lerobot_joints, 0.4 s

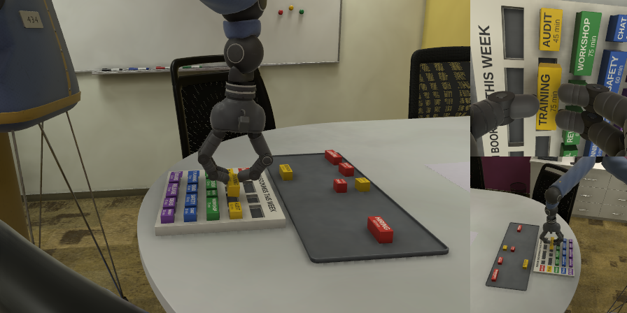R joints 105 47 -120 114 -70 8 -32, 654 -286 66, -11 2 -99, -99 -11 11, 17, tips 0 -21 159, 15 18 160, -15 18 160. Torso joints 637. Base. Camera 691 -1073 359, -4 96 -29, 100 3 -3
{"j1.pos": 105.1, "j2.pos": 46.7, "j3.pos": -120.2, "j4.pos": 113.7, "j5.pos": -70.4, "j6.pos": 7.9, "j7.pos": -31.5, "grip.pos": 11, "thumb_x.pos": 0.0, "thumb_y.pos": -20.9, "thumb_z.pos": 158.7, "index_x.pos": 15.2, "index_y.pos": 18.2, "index_z.pos": 159.8, "middle_x.pos": -15.2, "middle_y.pos": 18.2, "middle_z.pos": 160.0, "t1.pos": 637.3, "forward.pos": 0.0, "left.pos": 0.0, "turn_left.pos": 0.0}

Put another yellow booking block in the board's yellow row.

{"j1.pos": 103.8, "j2.pos": 46.4, "j3.pos": -120.5, "j4.pos": 112.8, "j5.pos": -69.9, "j6.pos": 7.5, "j7.pos": -32.0, "grip.pos": 1, "thumb_x.pos": 0.0, "thumb_y.pos": -18.8, "thumb_z.pos": 157.3, "index_x.pos": 15.2, "index_y.pos": 16.2, "index_z.pos": 158.9, "middle_x.pos": -15.2, "middle_y.pos": 15.4, "middle_z.pos": 158.9, "t1.pos": 637.3, "forward.pos": 0.0, "left.pos": 0.0, "turn_left.pos": 0.0}
